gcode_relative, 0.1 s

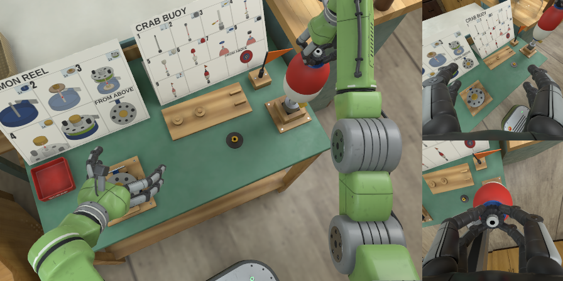R 587 -469 368, 0 1 -100, -30 -95 -1, 21, tips 18 -19 146, 18 18 145, -18 17 145, -18 -17 145. L 537 58 407, 54 -54 -64, -71 -70 0, 124, tips 19 70 147, 18 -70 146, -18 -70 147, -18 70 147. Camera 281 -1 1157, 28 -16 -95, -48 -87 0

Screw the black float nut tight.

T1 G91 G1 X0.0 Y0.0 Z0.0 A0.0 B0.0 C-0.3 S7.2
T2 G91 G1 X0.0 Y0.0 Z0.0 A0.0 B0.0 C0.0 S124.3
